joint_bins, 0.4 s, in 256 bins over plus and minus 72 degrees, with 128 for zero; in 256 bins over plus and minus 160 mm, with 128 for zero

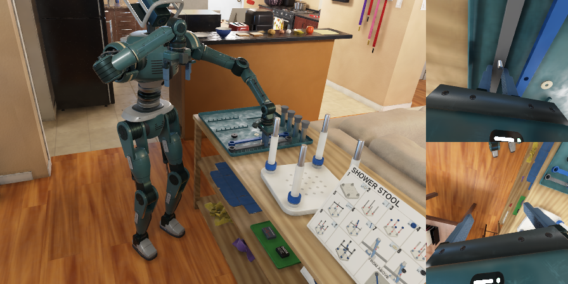R joints 103 44 -68 110 -69 115 -107, 377 -178 478, 0 0 -100, 0 100 0, 110. L joints 67 43 -102 60 86 -58 80, 517 365 23, 1 3 -100, -86 51 1, 21. Torso joints 496. Base. Camera 1299 -1109 909, -54 69 -48, 77 63 4

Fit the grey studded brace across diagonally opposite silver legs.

128 128 128 128 128 128 128 255 142 138 128 146 128 115 129 0 128 128 128 128
